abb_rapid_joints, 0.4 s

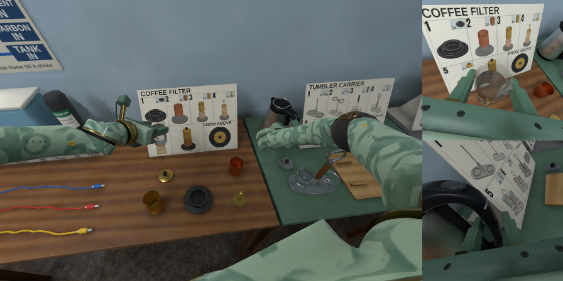R joints 62 44 -109 60 46 -96 -9, 487 -586 893, 23 -91 -33, -97 -21 -9, 33. L joints 96 19 -122 89 25 -21 -89, 579 -26 1042, 56 -60 -57, -73 -68 -1, 57. Torso joints 430. Base. Camera 111 -30 1464, 61 -25 -75, -38 -92 0
T_ROB_R: MoveAbsJ [61.5,43.7,-108.9,59.6,46.0,-96.2,-9.2], vmax, fine, tool0;
T_ROB_R: g_MoveTo 32.8;
T_ROB_L: MoveAbsJ [96.2,18.8,-122.4,89.3,25.0,-21.4,-89.2], vmax, fine, tool0;
T_ROB_L: g_MoveTo 57.3;
Set_torso [429.8];
Set_base [0.0,0.0,0.0];

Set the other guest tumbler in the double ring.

T_ROB_R: MoveAbsJ [62.1,46.4,-106.0,70.6,49.7,-107.9,-4.1], vmax, fine, tool0;
T_ROB_L: MoveAbsJ [96.2,18.9,-122.3,89.5,24.9,-21.6,-89.1], vmax, fine, tool0;
T_ROB_L: g_MoveTo 53.2;
Set_base [-0.1,0.0,0.0];
